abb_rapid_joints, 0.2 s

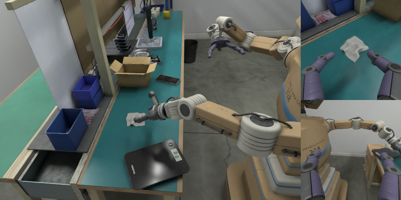R joints 56 64 -12 102 -71 64 152, 345 -241 1000, -12 99 -7, 99 11 -4, 126, tips 0 -74 146, 0 74 147. L joints 103 4 -101 50 -31 0 -165, 705 1 841, 66 -50 -56, -60 -80 1, 71, tips 0 44 146, 0 -44 147. Torso joints 283. Camera 533 690 1453, 15 -78 -61, -99 -13 -9
T_ROB_R: MoveAbsJ [55.7,63.7,-11.8,102.2,-70.8,63.5,152.3], vmax, fine, tool0;
T_ROB_R: g_MoveTo 126.1;
T_ROB_R: Set_thumb [0.0,-74.4,146.1];
T_ROB_R: Set_index [0.0,73.6,146.7];
T_ROB_L: MoveAbsJ [103.4,4.4,-100.8,49.7,-30.7,-0.1,-165.4], vmax, fine, tool0;
T_ROB_L: g_MoveTo 71.2;
T_ROB_L: Set_thumb [0.0,44.1,145.7];
T_ROB_L: Set_index [0.0,-43.7,146.7];
Set_torso [283.1];

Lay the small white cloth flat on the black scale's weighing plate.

T_ROB_R: MoveAbsJ [55.3,63.7,-10.1,103.1,-70.6,63.5,152.9], vmax, fine, tool0;
T_ROB_L: MoveAbsJ [107.5,4.9,-100.5,51.3,-33.0,0.6,-163.6], vmax, fine, tool0;
T_ROB_L: g_MoveTo 71.9;
T_ROB_L: Set_index [0.0,-44.2,145.9];
Set_torso [260.2];
